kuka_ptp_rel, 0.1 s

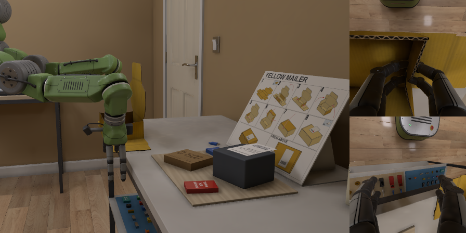R joints 32 0 55 37 63 -127 -74, 476 -355 775, 0 35 -94, 0 94 35, 126, tips 18 -73 147, 18 73 147, -18 73 147, -18 -73 147. L joints -13 -4 61 40 36 -113 -41, 549 96 800, 9 0 -100, 0 100 0, 0, tips 19 9 146, 18 -5 140, -18 -7 140, -18 7 139. Torso joints 688. Base. Camera 350 -1451 1123, 28 94 -18, 96 -28 0

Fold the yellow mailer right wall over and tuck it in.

R: PTP_REL {A1 -0.14, A2 0.67, A3 -1.94, A4 0.02, A5 -1.21, A6 1.95, A7 -1.41}
